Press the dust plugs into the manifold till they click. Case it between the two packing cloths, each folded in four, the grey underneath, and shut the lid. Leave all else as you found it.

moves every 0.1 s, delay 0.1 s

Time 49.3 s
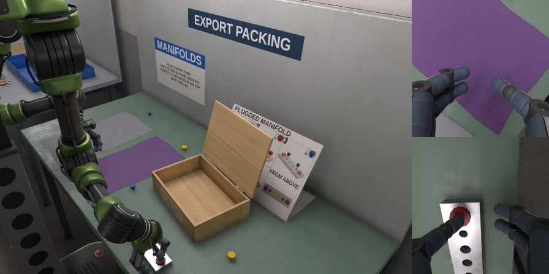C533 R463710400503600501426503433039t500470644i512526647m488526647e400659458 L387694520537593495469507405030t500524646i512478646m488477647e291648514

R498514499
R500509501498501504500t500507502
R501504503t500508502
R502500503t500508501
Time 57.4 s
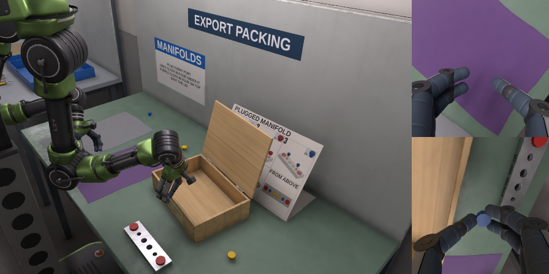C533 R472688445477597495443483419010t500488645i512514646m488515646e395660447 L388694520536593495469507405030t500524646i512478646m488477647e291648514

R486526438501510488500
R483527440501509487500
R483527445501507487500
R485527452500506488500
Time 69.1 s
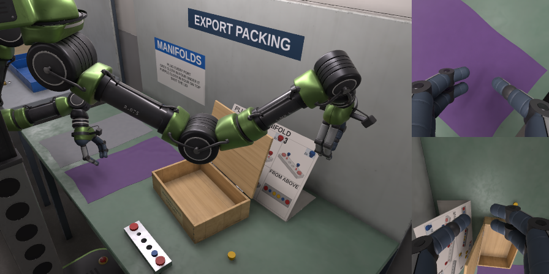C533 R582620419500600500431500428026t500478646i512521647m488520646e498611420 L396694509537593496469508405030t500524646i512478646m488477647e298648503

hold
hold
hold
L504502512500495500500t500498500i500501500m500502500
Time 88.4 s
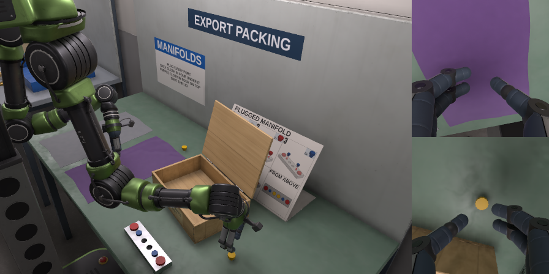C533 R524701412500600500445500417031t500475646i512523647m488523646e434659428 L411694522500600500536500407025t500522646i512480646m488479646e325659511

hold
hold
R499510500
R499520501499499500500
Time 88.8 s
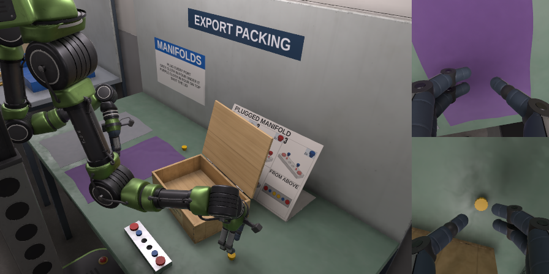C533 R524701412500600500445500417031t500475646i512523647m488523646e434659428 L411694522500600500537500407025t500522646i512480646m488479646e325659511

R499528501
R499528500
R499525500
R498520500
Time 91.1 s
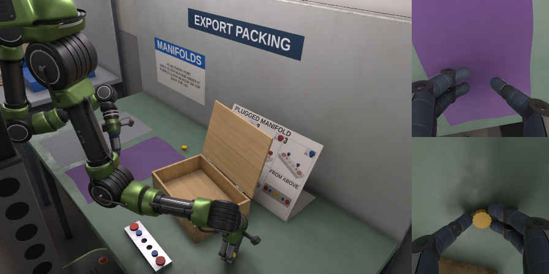C533 R524715412500600499445500416019t500482646i512518647m488519647e434659428 L411694522500600500537500407025t500522646i512480646m488479646e325659511

R499487500501500501500t500503498i500498499m500498499
R496476499t500508497i500495498m500494498
R481470497501501501500t500511496i500493497m500492497
R463472496501502501500
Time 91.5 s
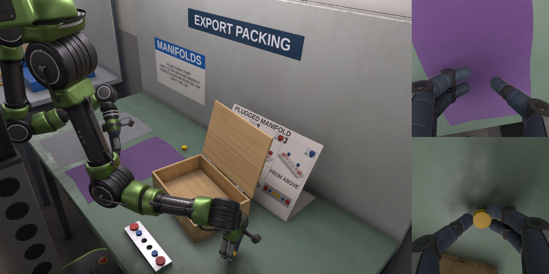C533 R524711412499600500445500416017t500483645i512516647m488518647e434659428 L411694522500600500537500407025t500522646i512480646m488479646e325659511

R446482494501504500500
R436491493501505499500t500510496i500492497m500491497
R431495492500507499500t500512496i500491497m500490497
R429495493499509500500t500513495i500490496m500489496
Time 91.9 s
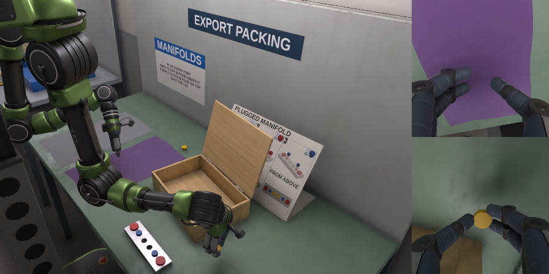C533 R507705410500600501442501419016t500484645i512516647m488518647e417661434 L411694522500600500537500407025t500522646i512480646m488479646e325659511

R430495499499509501500
R430495505499507501500t500512495
R431495512
R433496517499502500500
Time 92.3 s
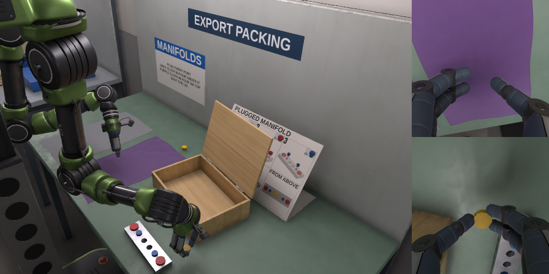C533 R483703410500600501434500425016t500484645i512516646m488518646e399658447 L411694522500600500537500407025t500522646i512480646m488479646e325659511

R439498519
R446501518
R459508513
R472515509t500508497i500493497m500492497
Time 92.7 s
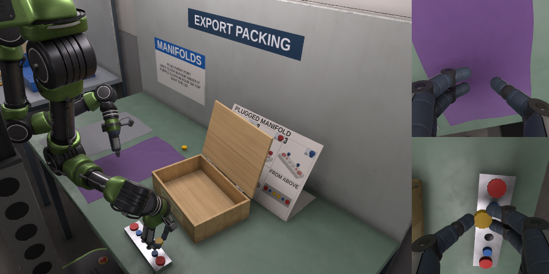C533 R464703417501600500433500425015t500484645i512516646m488518646e387652462 L411694523500600500537500407025t500522646i512480646m488479646e325659511

R485514505
hold
Ri500493498
hold
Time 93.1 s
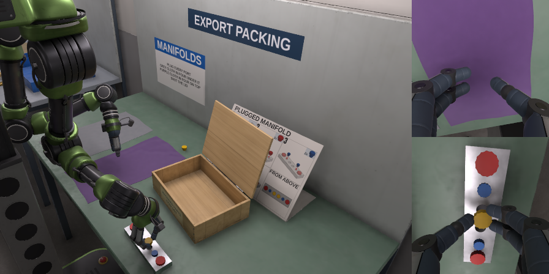C533 R458707419500600500433500425016t500484645i512516646m488518646e385650466 L411694522500600500537500407025t500522646i512480646m488479646e325659511

hold
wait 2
R500500499
R500501499
hold
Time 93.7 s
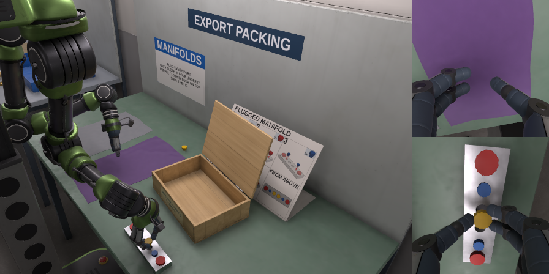C533 R458707419500600500433500425016t500484645i512516646m488518646e385650466 L411694522500600500537500407025t500522646i512480646m488479646e325659511

R500500499
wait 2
R500502500
R500505500
R500507500
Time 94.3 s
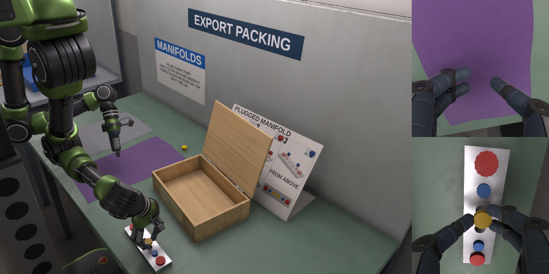C533 R459707418500600500433500425016t500484645i512516646m488518646e385650466 L411694522500600500537500407025t500522646i512480646m488479646e325659511

R500508500
R500507500
R500506500
R499505499
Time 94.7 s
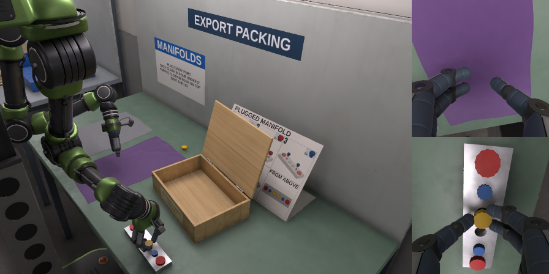C533 R459709419500600500433500425016t500484645i512516646m488518646e385650465 L411694522500600500537500407025t500522646i512480646m488479646e325659511

R499505499
hold
hold
hold
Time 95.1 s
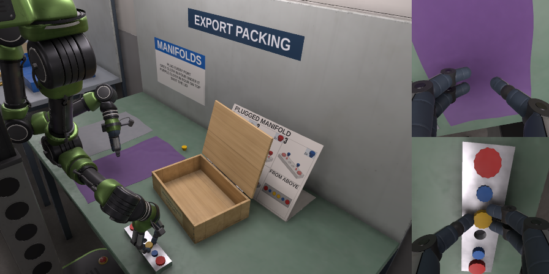C533 R458711418500600500433500425016t500484645i512516646m488518646e386650466 L411694522500600500537500407025t500522646i512480646m488479646e325659511

R500500500
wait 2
Rt500504499i500496499m500496499
Rt500499500i500499500m500499500
Rt500498500i500501500m500501500
Rt500497500i500503500m500503500
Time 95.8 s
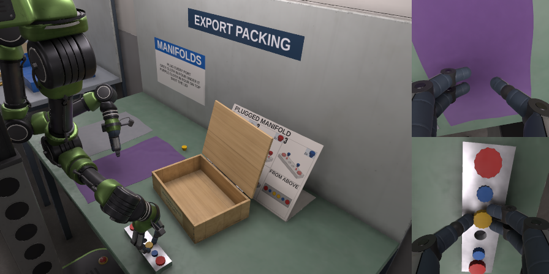C533 R459711418500600500433500425019t500482645i512517647m488519647e386650465 L411694522500600500537500407025t500522646i512480646m488479646e325659511

Rt500497500i500504500m500504500
Rt500494500i500506500m500506500
Rt500493500
Rt500493500m500503500
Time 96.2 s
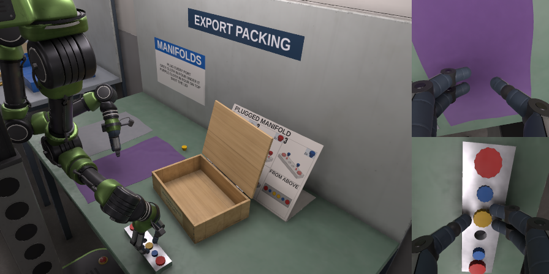C533 R459711419500600500433500425029t500477645i512522647m488524647e386650465 L411694522500600500537500407025t500522646i512480646m488479646e325659511

Rt500497500
Rt500500501
R500498499t500502500
R500493500
R499489499m500499500
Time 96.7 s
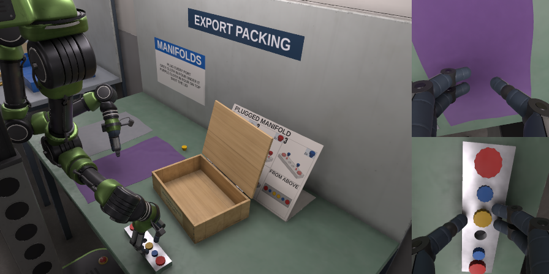C533 R459711418500600500433500425032t500475646i512523647m488525647e386650465 L411694522500600500537500407025t500522646i512480646m488479646e325659511

R498485498
R494487494
R488491488
R486499485
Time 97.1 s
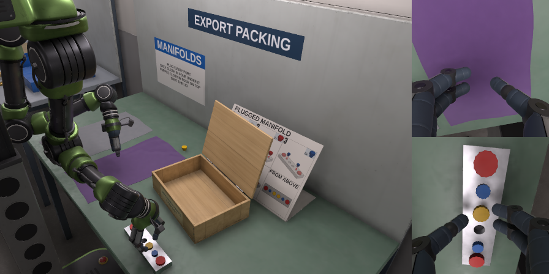C533 R458707418500600500433500425031t500475645i512523647m488524647e386650466 L411694522500600500537500407025t500522646i512480646m488479646e325659511

R488506487
R492511491
R495513494
R496513495
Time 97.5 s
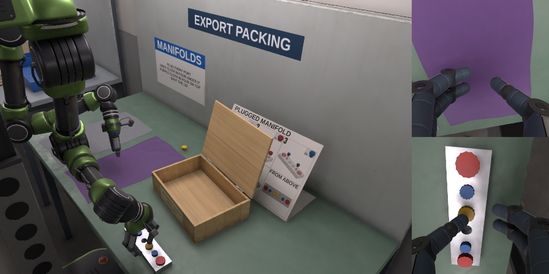C533 R454709414500600500433500425031t500475645i512523647m488524647e391650470 L411694522500600500537500407025t500522646i512480646m488479646e325659511

R496513495
R496515495
R496516495
R497517496t500502502
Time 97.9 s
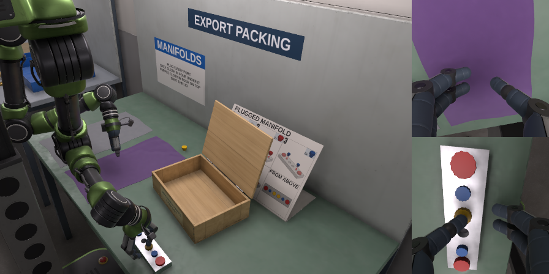C533 R453709413502600501434502425033t500474644i512523647m488524647e393650470 L410694523500600500537500407025t500522646i512480646m488479646e325659511

hold
R499513498498500503500t500504502
R500509500t500505502
R501504501
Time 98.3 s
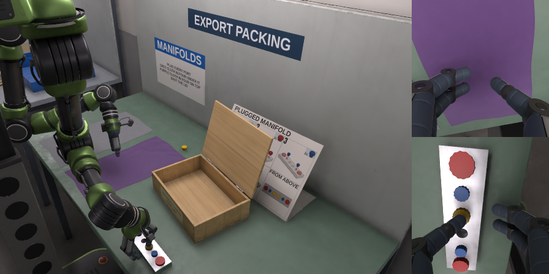C533 R453710413503600502434504425034t500473645i512523647m488524647e394651470 L410694523500600500537500407025t500522646i512480646m488479646e325659511

R502499502t500505502
R502497502t500505501
Rt500504501
Rt500503500
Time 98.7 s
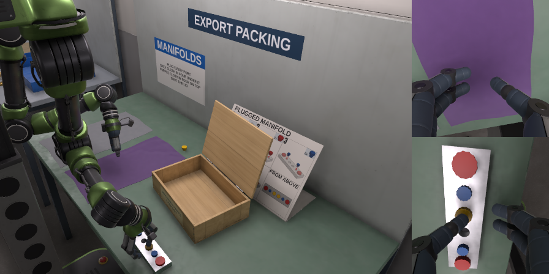C533 R454709413501600501434502425031t500476647i512523647m488524647e393651470 L411694523500600500537500407025t500522646i512480646m488479646e325659511

R499499500t500501500
Rt500500499
Rt500498499
Rt500497499
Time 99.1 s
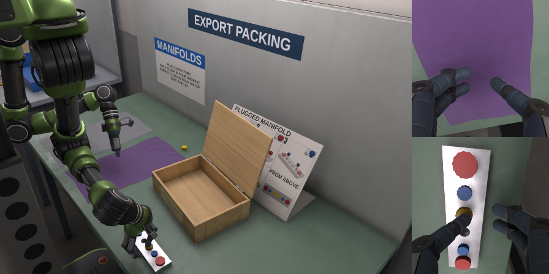C533 R454709413500600500434500425028t500479646i512523647m488524647e392650470 L411694522500600500537500407025t500522646i512480646m488479646e325659511

R501498500
R505489503501500501500
R512478508502500502500
R525469516507500502500
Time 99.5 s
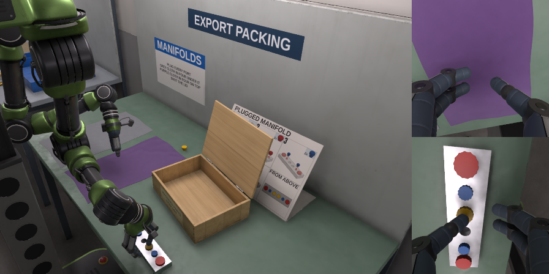C533 R455707414500600500434500425031t500476646i512523647m488524647e390651468 L411694522500600500537500407025t500522646i512480646m488479646e325659511

R536466524512500502500
R545466529516500502500
R549466532518500502500
R550467535518500502500
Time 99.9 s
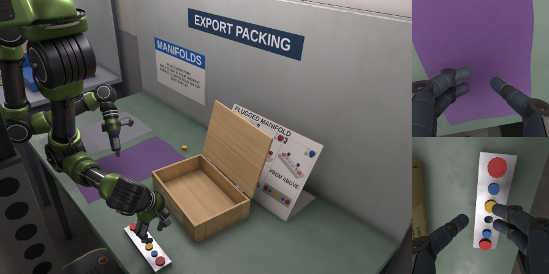C533 R467696422497599513434508426031t500476646i512524647m488524647e392655454 L411694522500600500537500407025t500522646i512480646m488479646e325659511

R549467537518499502500
R544466542517498501500
R538466546515496499500
R528466553511493497500
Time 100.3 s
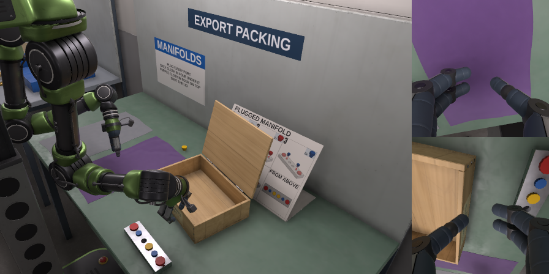C533 R481686433495595529434519427031t500476646i512524647m488524647e400659444 L411694522500600500537500407025t500522646i512480646m488479646e325659511

R516467558507490496500
R502470562501488494500
R490473564497486493500
R480478565493485492500
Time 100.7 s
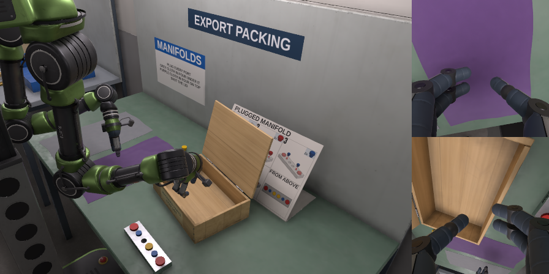C533 R488674454495593536444527422031t500476646i512524647m488524647e403660437 L411694522500600500537500407025t500522646i512480646m488479646e325659511

R475483565491484492500
R475490566491484493500
R477497567491485494500
R481503568492487495500
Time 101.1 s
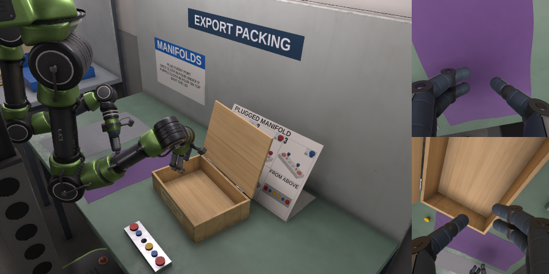C533 R481669476497597525461522410031t500476646i512524647m488524647e402660431 L411694522500600500537500407025t500522646i512480646m488479646e325659511

R485508569492489496500
R488513569493490497500
R491516569494491497500
R493519569495492497500
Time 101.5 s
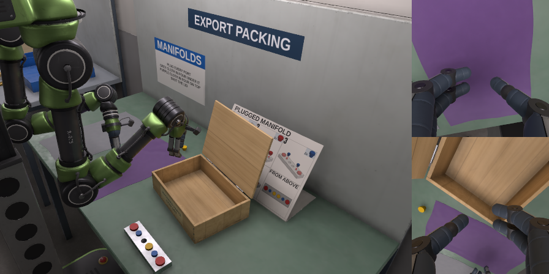C533 R477672498498599515474514404031t500476646i512524647m488524647e412661431 L411694522500600500537500407025t500522646i512480646m488479646e325659511

R496522568496493498500
R497524567496493498500
R499526566496494499500
R500527566496494498500
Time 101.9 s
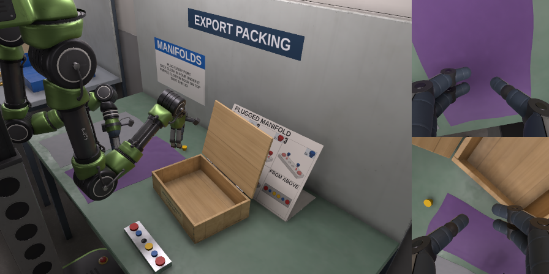C533 R476679521499600509483509402031t500476646i512524647m488524647e423660441 L411694523500600500537500407025t500522646i512480646m488479646e325659511

R500528565496495498500
R500528565497495499500
R501528563497495499500
R501527559497495499500
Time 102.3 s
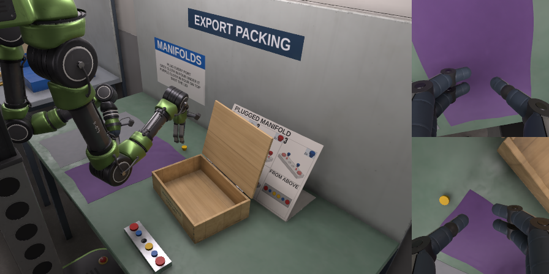C533 R476689543499600504489504401031t500476646i512524647m488524647e430657456 L411694523500600500537500407025t500522646i512480646m488479646e325659511

R501527553497496499500
R501527542498497499500
R501525530499498499500
R501518516
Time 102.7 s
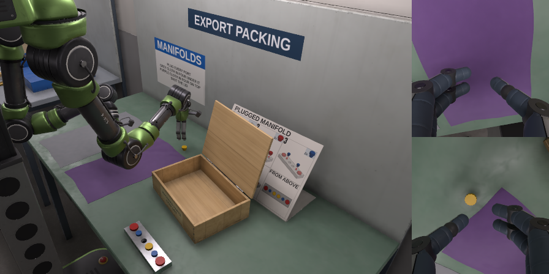C533 R477698560499600500493500400031t500476646i512524647m488524647e435653468 L411694523500600500537500407025t500522646i512480646m488479646e325659511

R500510507500499499500
hold
hold
hold
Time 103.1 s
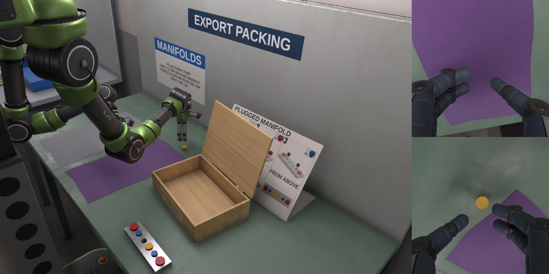C533 R477701563500600500494500400031t500476646i512524647m488524647e435652469 L411694523500600500537500407025t500522646i512480646m488479646e325659511

hold
R502510498
R503520498
R503527497
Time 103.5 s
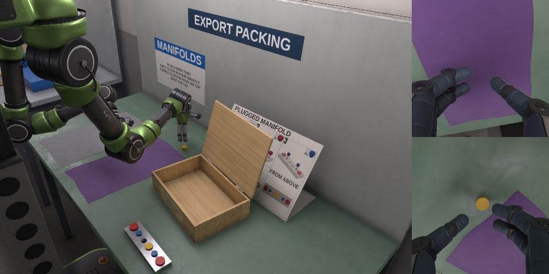C533 R477704563500600500494500400031t500476646i512524647m488524647e435652469 L411694523500600500537500407025t500522646i512480646m488479646e325659511

R502528498
R500524499
R499520499
R499512499
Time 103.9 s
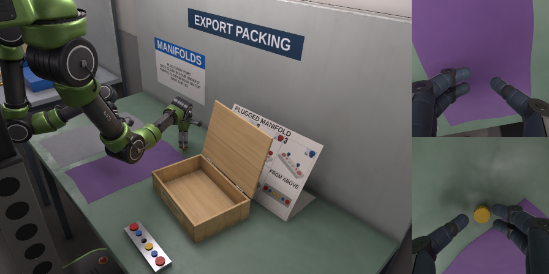C533 R478712562500600500494500400031t500476646i512524647m488524647e436652469 L411694523500600500537500407025t500522646i512480646m488479646e325659511

hold
hold
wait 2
R500500499t500505500i500495500m500495500
R500501499
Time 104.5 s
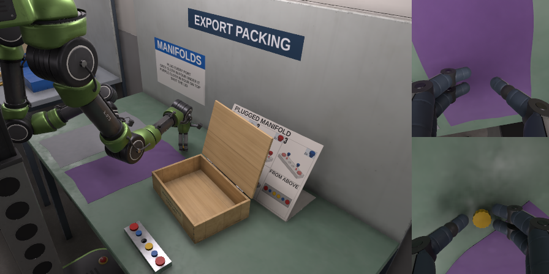C533 R478714562500600500494500400031t500476646i512524647m488524647e436652469 L411694523500600500537500407025t500522646i512480646m488479646e325659511

Rt500505500i500495500m500495500
Rt500505500i500495500m500495500
Rt500505500i500495500m500495500
R499498500t500501500i500495500m500499500
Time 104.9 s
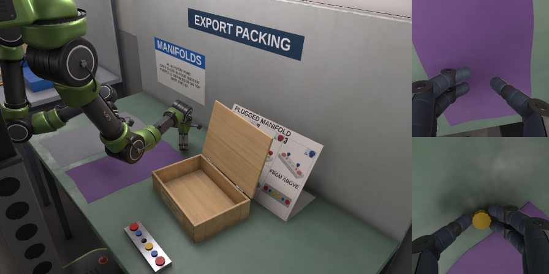C533 R478715562500600500494500400019t500482646i512517647m488518647e436652469 L411694523500600500537500407025t500522646i512480646m488479646e325659511

R499493500501500496500i500495500
R499486499502500491500t500506498i500497499m500495499
R499476494504500486500t500511496i500495497m500492497
R500467486506500483500t500512496i500495497m500492497
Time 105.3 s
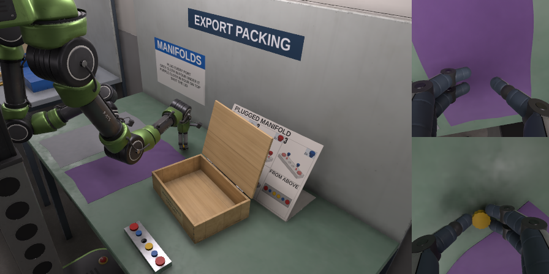C533 R478713563504600501494501400018t500481646i512515647m488518647e435653468 L411694523500600500537500407025t500522646i512480646m488479646e325659511

R504461471508501484500i500493497m500492497
R509459457509501488500m500491497
R514460446509501492500t500511496i500491497m500489497
R516462440509501496500t500512495m500488496
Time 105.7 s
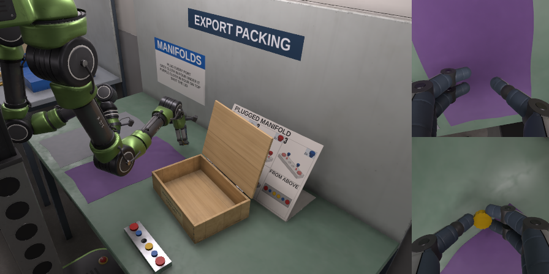C533 R480701555521597508495510401016t500484645i512515646m488518647e428658456 L411694523500600500537500407025t500522646i512480646m488479646e325659511

R516464438509501498500t500513495i500490497
R516466437509501500500
R515468436509501501500
R515471434509502502500
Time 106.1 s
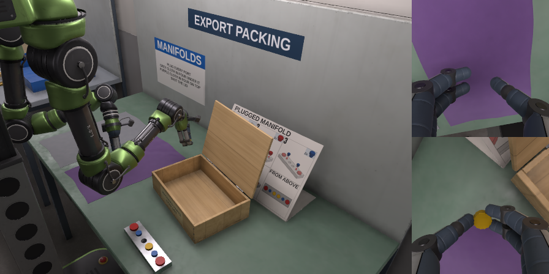C533 R485689536525595519494521402015t500484645i512515646m488517647e421661440 L411694522500600500537500407025t500522646i512480646m488479646e325659511

R514474433509504504500
R513478431509506505500
R512482431509508507500
R511485430509509508500
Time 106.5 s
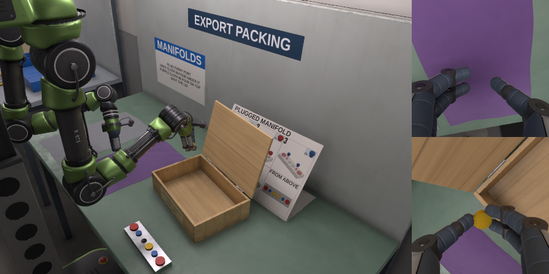C533 R490680514522593528490531406015t500484645i512515647m488517647e411661430 L411694522500600500537500407025t500522646i512480646m488479646e325659511

R509489429509510510500
R508492428509512511500
R508496428509513512500
R507499427508514514500
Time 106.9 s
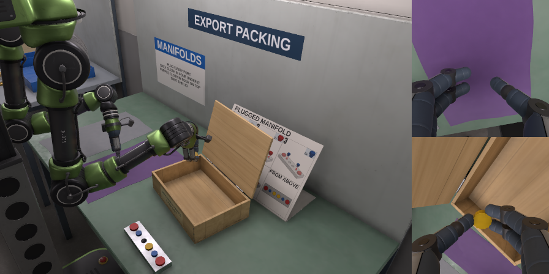C533 R493676487515591538473541413015t500484645i512515647m488517647e400659431 L411694522500600500537500407025t500522646i512480646m488479646e325659511

R506502427508515515500
R504505427507515517500
R502508427505515517500
R498510428503515517500
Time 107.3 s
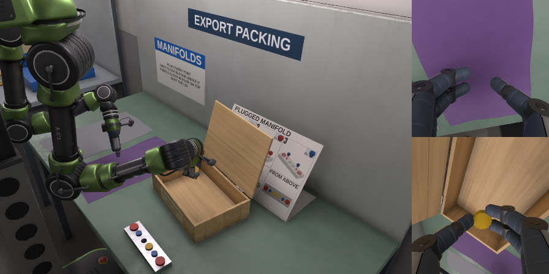C533 R495676464507589545453543423015t500484645i512515647m488517647e401660438 L411694522500600500537500407025t500522646i512480646m488479646e325659511

R492513429501514516500
R485516432498513515500
R474520438493510512500
R464524446488507509500
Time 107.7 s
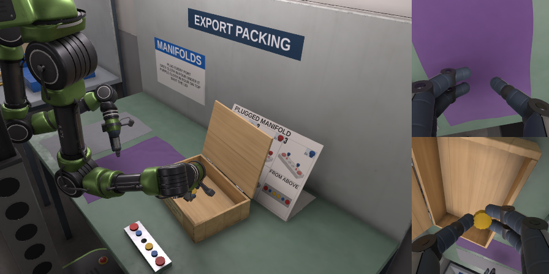C533 R491681441499589546435534433015t500484645i512515647m488517647e406660441 L411694522500600500537500407025t500522646i512480646m488479646e325659511

R453528460484502504500
R446530473480498500500
R441531485478495498500
R440532492477493497500
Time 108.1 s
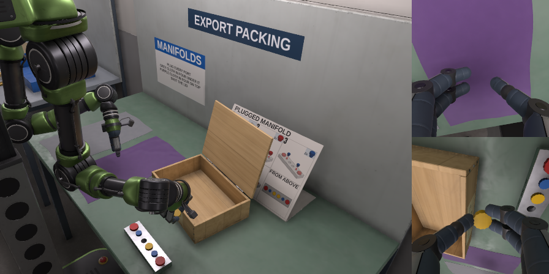C533 R479688428497594533431522431015t500484645i512515647m488517647e400658447 L411694522500600500537500407025t500522646i512480646m488479646e325659511

R443531495479492497500
R450530496481492497500
R462529497485494498500
R474528498490496499500t500510497i500492497m500489496
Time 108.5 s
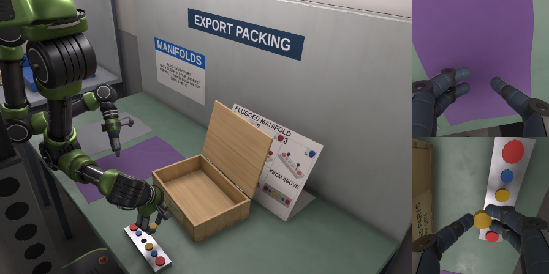C533 R458700426499600507438505422015t500484645i512515647m488517647e382648466 L411694523500600500537500407025t500522646i512480646m488479646e325659511

R486520499494498500500t500509497i500493497m500490496
R493511499497499500500t500508498m500490497
Rt500509497i500494498m500491497
R499501500
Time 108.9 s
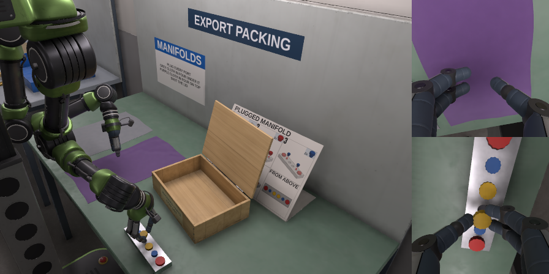C533 R453706425500600500440500420016t500483646i512515646m488517647e380646469 L411694523500600500537500407025t500522646i512480646m488479646e325659511

hold
hold
R500502499
R500505498
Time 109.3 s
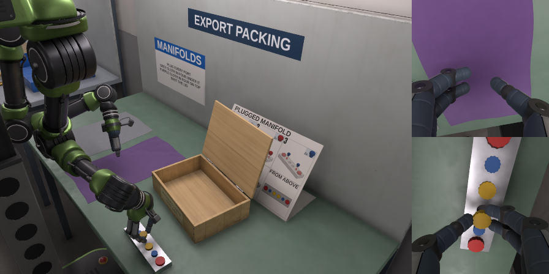C533 R453707425500600500440500420016t500483646i512515646m488517647e379646469 L411694522500600500537500407025t500522646i512480646m488479646e325659511

R500508498
R499509498
R499508499
R500506499
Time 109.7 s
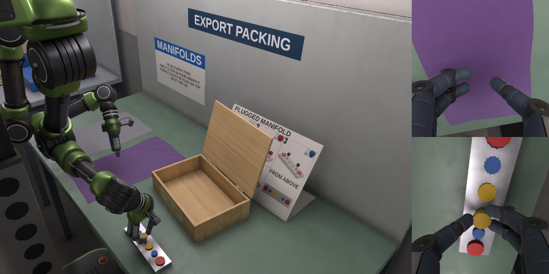C533 R453709425500600500440500420016t500483646i512515646m488517647e380646469 L411694522500600500537500407025t500522646i512480646m488479646e325659511

R500505500
R500505500
hold
hold
